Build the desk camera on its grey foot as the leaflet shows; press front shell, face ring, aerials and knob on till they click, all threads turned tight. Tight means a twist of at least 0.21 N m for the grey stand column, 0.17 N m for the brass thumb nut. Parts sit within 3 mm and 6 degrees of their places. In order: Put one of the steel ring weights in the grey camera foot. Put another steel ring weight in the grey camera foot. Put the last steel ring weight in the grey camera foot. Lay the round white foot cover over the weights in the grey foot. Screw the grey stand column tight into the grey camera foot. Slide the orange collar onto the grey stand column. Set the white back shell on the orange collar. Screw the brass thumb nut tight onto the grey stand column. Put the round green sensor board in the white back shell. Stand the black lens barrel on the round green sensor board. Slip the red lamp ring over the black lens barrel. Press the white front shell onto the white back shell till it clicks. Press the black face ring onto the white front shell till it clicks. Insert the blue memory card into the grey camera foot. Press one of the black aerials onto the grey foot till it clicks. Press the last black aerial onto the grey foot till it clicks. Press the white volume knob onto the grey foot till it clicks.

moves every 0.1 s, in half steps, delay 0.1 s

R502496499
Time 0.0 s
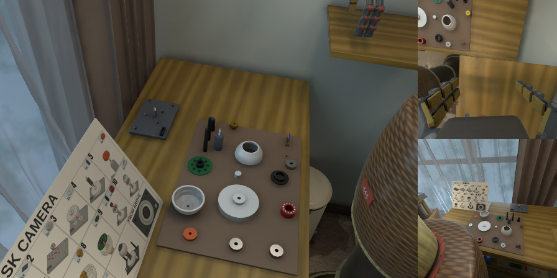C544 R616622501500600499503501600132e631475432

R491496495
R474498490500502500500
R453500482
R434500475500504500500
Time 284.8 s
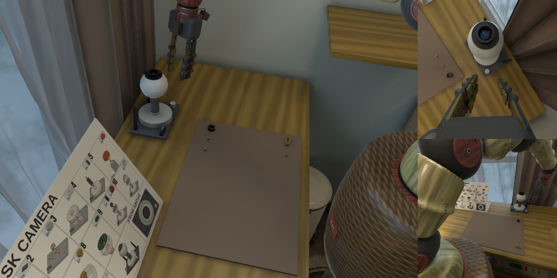C544 R491666507488598487424500565050e569554449

R535432537
R531458530
R522476523
R512490510
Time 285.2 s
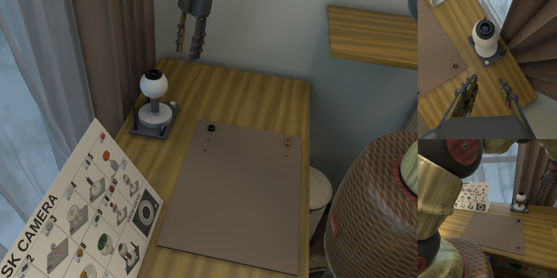C544 R498656514489598486424500565050e573551451

hold
hold
R503496497
hold
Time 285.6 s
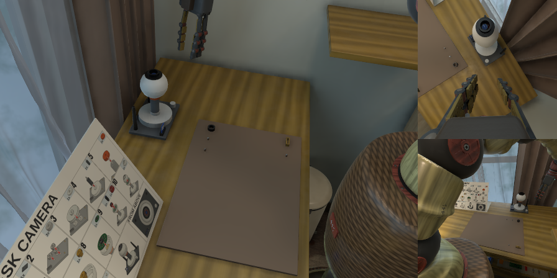C544 R498656514489598486424500565050e573551451

hold
hold
R504496499
hold
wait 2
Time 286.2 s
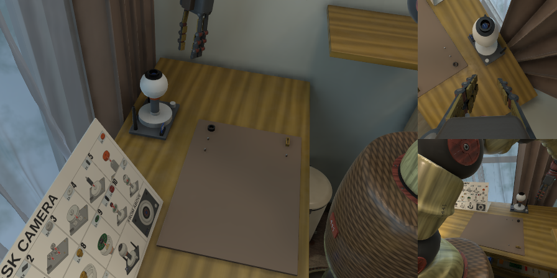C544 R498656515489598486424500565050e573551451

hold
hold
hold
hold
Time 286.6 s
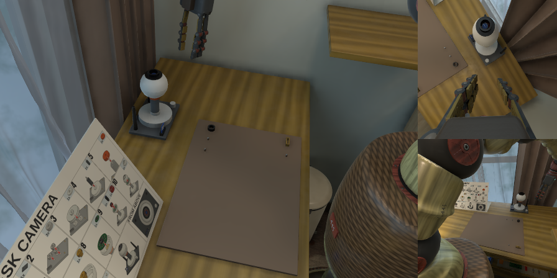C544 R498656514489598486424500565050e573551451

hold
hold
hold
hold
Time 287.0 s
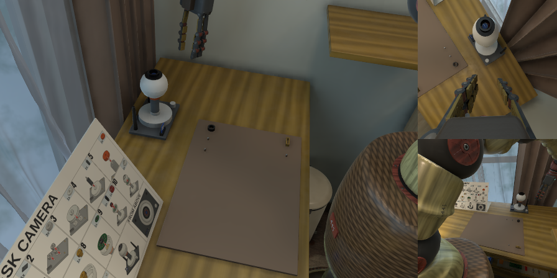C544 R498656515489598486424500565050e573551451

done
